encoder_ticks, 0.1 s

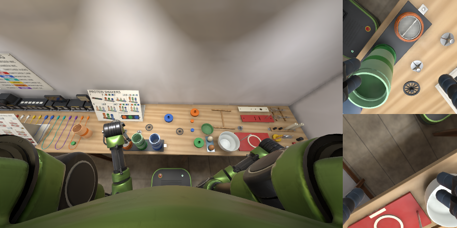R joints 59 -14 125 -34 -89 -126, 190 -520 213, 0 0 -100, 48 88 0, 88, tips 0 -53 145, 12 52 147, -12 52 147. L joints 14 -20 133 -13 -75 -161, 371 315 231, 0 -1 -100, 83 56 0, 94, tips 0 56 145, 12 -55 147, -12 -55 147. Torso joints 829. Base. Camera 98 -1 968, 51 0 -86, 0 -100 0
2718,1886,3476,1665,1037,613,88,0,-53,145,12,52,147,-12,52,147,2206,1823,3560,1903,1192,221,94,0,56,145,12,-55,147,-12,-55,147,829,0,0,2048

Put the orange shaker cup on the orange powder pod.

2718,1886,3476,1664,1037,613,89,0,-53,145,12,53,147,-12,52,147,2352,1895,3498,1941,1195,155,96,0,57,145,12,-56,147,-12,-56,147,829,0,0,2048
